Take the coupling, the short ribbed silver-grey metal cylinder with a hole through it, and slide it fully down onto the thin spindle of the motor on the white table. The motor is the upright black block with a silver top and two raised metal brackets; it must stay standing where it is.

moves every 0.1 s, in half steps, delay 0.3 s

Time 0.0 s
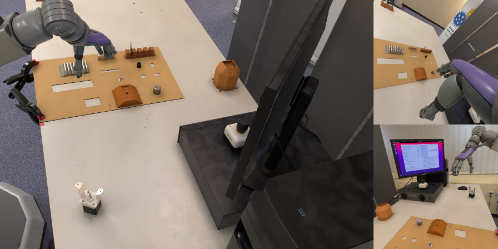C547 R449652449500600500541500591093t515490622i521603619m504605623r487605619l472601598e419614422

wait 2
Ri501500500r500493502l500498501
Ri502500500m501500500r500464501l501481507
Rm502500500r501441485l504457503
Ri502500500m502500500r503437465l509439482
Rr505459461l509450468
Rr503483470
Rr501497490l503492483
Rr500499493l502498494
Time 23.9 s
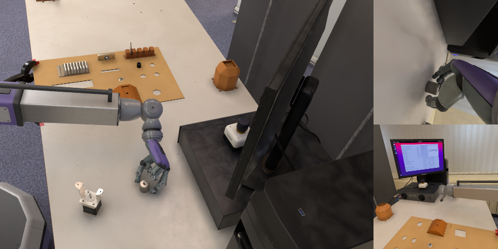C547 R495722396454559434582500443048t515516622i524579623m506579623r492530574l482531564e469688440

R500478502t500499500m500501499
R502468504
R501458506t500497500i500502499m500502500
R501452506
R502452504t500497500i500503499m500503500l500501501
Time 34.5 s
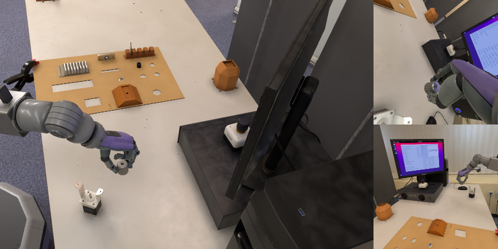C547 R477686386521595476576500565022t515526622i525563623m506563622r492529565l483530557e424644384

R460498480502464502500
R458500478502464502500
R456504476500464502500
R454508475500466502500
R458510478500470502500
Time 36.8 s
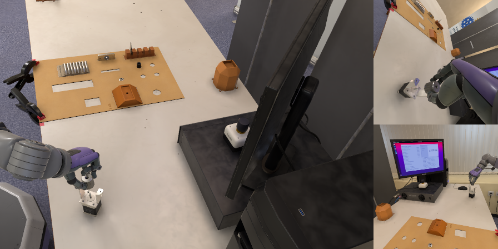C547 R457691376528595489528503596022t515526622i525563623m506563622r492529565l483530557e418647365

R499526506491502505500
R500518502494500503500
R500512502
R500506502
R498504502
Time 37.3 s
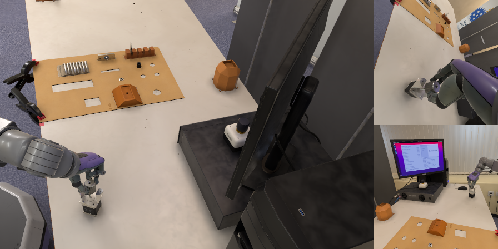C547 R458699377522596481529512595022t515526622i525563623m506563622r492529565l483530557e420651370

hold
R500502500
R500502498
R498502498
R498502496
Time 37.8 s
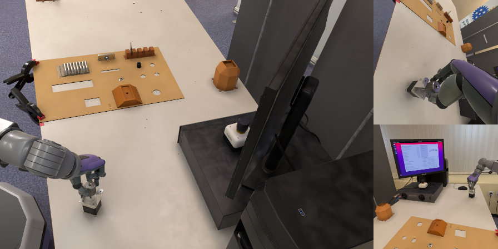C547 R458700377522596481528513595022t515526622i525563623m506563622r492529565l483530557e420652370

R498502496
R498502496
R498504496506500499500
R498504496512500497500
R496504496515502495500
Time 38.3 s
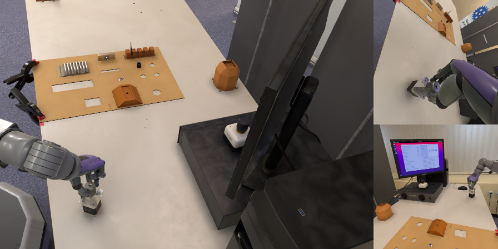C547 R458700377522596481528513595022t515526622i525563623m506563622r492529565l483530557e420652369

R498504496515502495500
R498504496513500495500
R498506498510500497500
R500506498506500499500
Rt504519494i497487497m500492497
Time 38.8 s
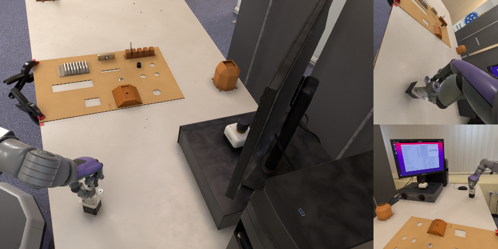C547 R457700376525597491529501596022t514526622i525563623m506563622r492529565l483530557e418655364

R500506500
hold
hold
R500502500
R500496500500502500500
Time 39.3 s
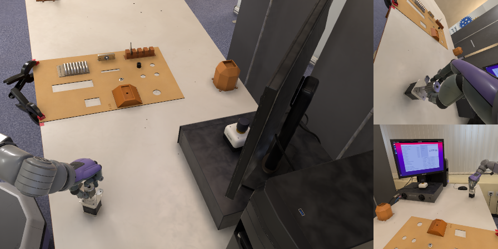C547 R457700376526596495529497596022t514526622i524563623m506563622r492529565l483530557e418655362

R502494502500512500500
R502492502500522500500
R500494504500526500500
R498494504500528500500
R500492502500528500500
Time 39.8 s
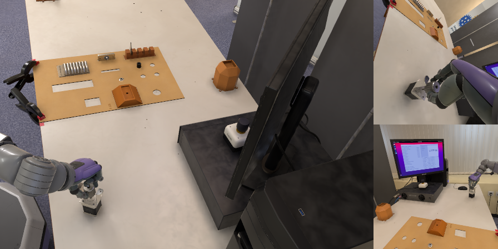C547 R458699376525597494535497594022t516526622i524563623m506562622r492529565l483530557e416655364

R500492502500526500500
R500494502500516498500
hold
hold
R502502504491500505500
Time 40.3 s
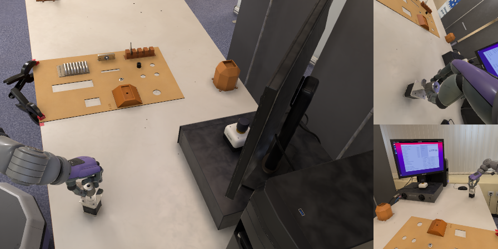C547 R458698376523597488556497583022t516526622i524563623m506562622r492529565l483530557e411654368

R505504509485500511500
R505504511483500512500
R503504508483500510500t502520493i498488497
R502506504489500507500
R502506502
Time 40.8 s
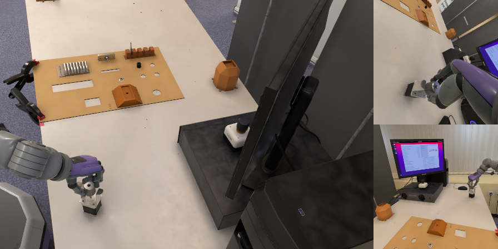C547 R458699376517596480557507582022t516526622i524563623m506562622r492529565l483530557e415652372

R500504502
R498502502
R498502500
R498502498
R496502498
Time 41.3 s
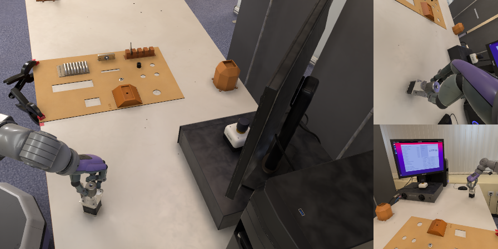C547 R459700377514596475557513581022t515526622i524563623m506562622r492529565l483530557e416652375

R496502498
R496504498
hold
R498504496504500496500
R496504496511500493500
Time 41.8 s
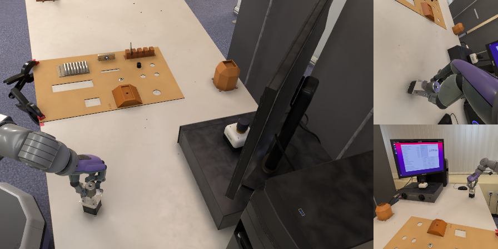C547 R458700376514596475557513581022t515526622i524563623m506562622r492529565l483530557e416652374

R496504496513500491500
R496506496513500491500
R498506496511500493500t502520494m501493498
R498506498509500495500
R500506498504500496500
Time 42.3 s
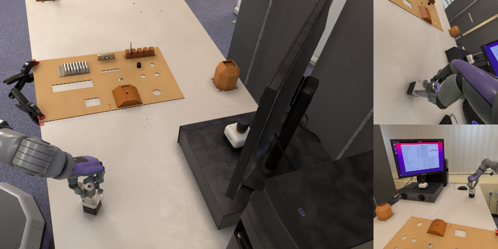C547 R458700376520597484557502582022t515526622i524563623m506562622r492529565l483530557e413654370

R500506500
hold
hold
R500500500
R500494500500498500500t505520494m499492497
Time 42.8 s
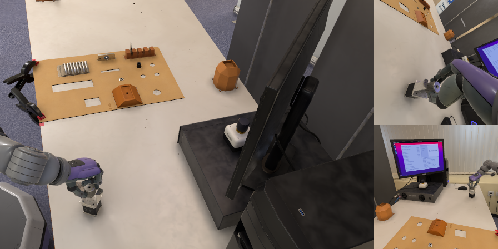C547 R458700376523596487557497582022t514526622i524563623m507563623r492529565l483530557e411656369

R498494498504488498500
R496494496509478495500
R496496496509472495500
R496498496509472495500
R498498496511472495500
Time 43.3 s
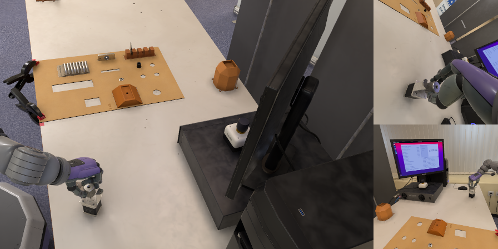C547 R457699375524597491552495585022t515525622i524563623m506562623r492529565l483530557e412655365

R498498496511472495500
R498500496509472495500
R496502496508476497500
R498504498506484499500t502521493i498489497m500494497
R500506500
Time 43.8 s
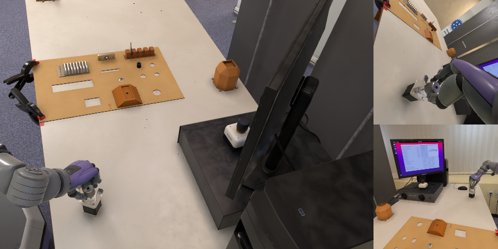C547 R457699374530595507527485595022t516525622i524563623m506562623r492529565l483530557e417658356

hold
R500502504
hold
R499502506
R501502506
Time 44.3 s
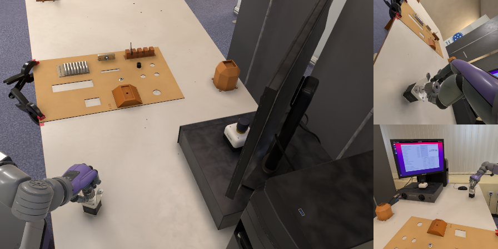C547 R457700374530594513518481597022t515526622i524563623m506562622r492529565l483530557e419660353

R501502506
R501502506
R501502508
R501504508496500502500
R501504506492500503500
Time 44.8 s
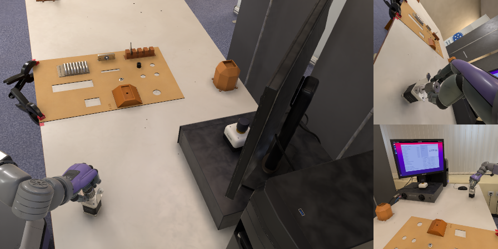C547 R457700374530594513518481597022t514526622i524562623m506563622r492529565l483530557e419660354

R502504504490502503500
R502504504490502503500
hold
hold
hold
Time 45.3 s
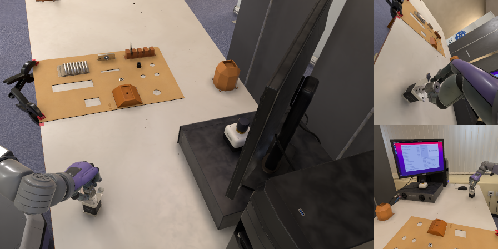C547 R457700375529595507519487597022t514526622i524562623m506563622r492529565l483530557e420657357

R500504504498490500500
R500504504498480500500
R502506502500476498500t505521493
R500504500500476498500
R500504500498478500500
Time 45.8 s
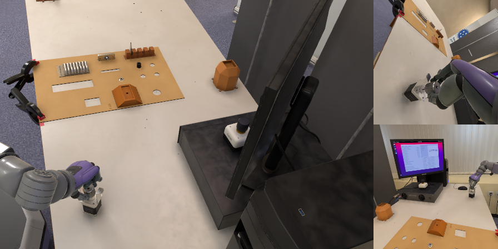C547 R457700375528596507512490599022t514526622i524562623m506563622r492529565l483530557e422657357

R502506502498478500500
R502504502498486500500
hold
hold
R500496502
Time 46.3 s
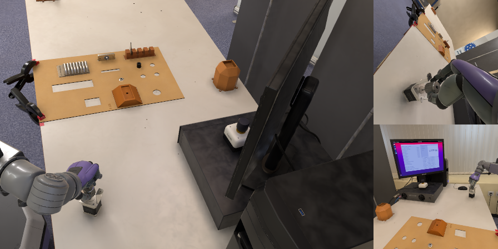C547 R457700375528595511492490599022t515526622i524563623m506563622r492529565l483530557e427657355

R500486502
R500470502
R500456502
R498450502
R500452502
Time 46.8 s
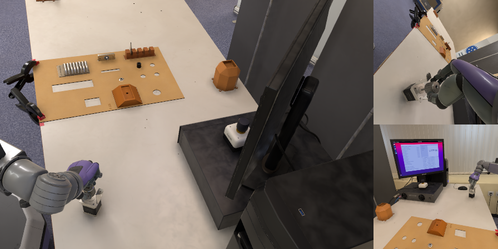C547 R457698375527595511492490599022t516526622i524563623m506563622r492529565l483530557e427654355

R508464501500504500500
R518482502500510500500
R534492505500518500500
R545496509498526500500
R551498509498532500500
